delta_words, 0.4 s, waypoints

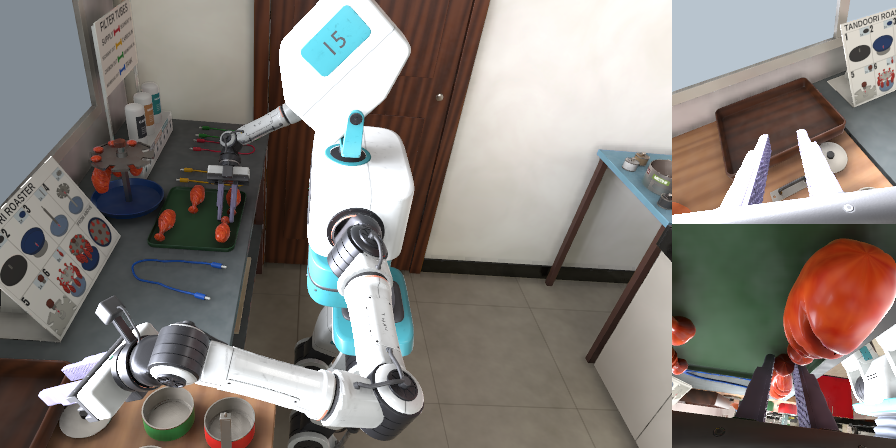R -255 948 1323, 5 63 -77, 100 0 6, 25. L -340 666 477, -76 60 23, 29 0 96, 35. Base. Camera 1793, 6 58 81, 100 -10 0

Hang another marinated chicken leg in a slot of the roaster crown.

R right 1 up 20 near 8 tipaway 13 tipleft 1 close 3 L right 0 B500500500
